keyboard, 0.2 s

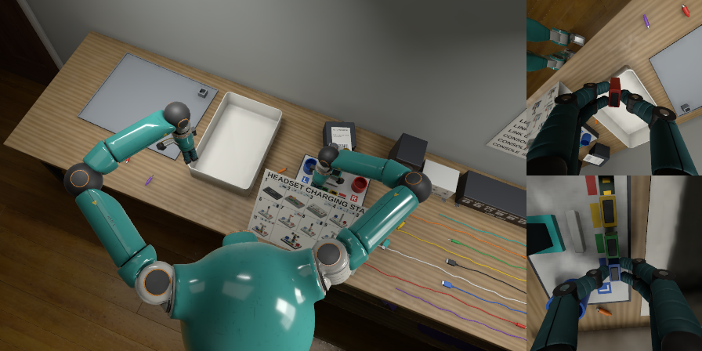R 282 1432 614, -1 100 -3, -39 -3 -92, 11, tips 0 -14 145, 12 14 146, -12 15 146. L -182 1207 623, 1 100 0, -47 0 88, 11, tips 0 15 145, 12 -13 147, -12 -13 147. Base. Camera 1492, 5 91 42, 100 -6 0

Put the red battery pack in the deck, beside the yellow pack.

R> x11 thumb 0 -8 4 index 0 7 3 middle 0 6 3 L> x11
